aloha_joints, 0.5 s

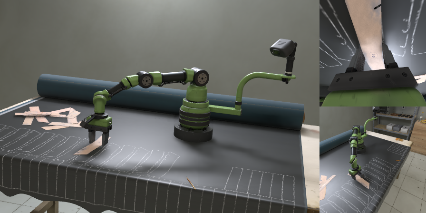R joints 52 86 33 -20 71 -69, 275 -353 14, 0 0 -100, -6 -100 0, 47. Camera 1814 267 602, -94 -22 -25, -25 97 7
[0.910, 1.508, 0.577, -0.342, 1.241, -1.196, 0.50]

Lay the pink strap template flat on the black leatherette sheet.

[0.910, 1.388, 0.689, -0.345, 1.251, -1.199, 0.45]
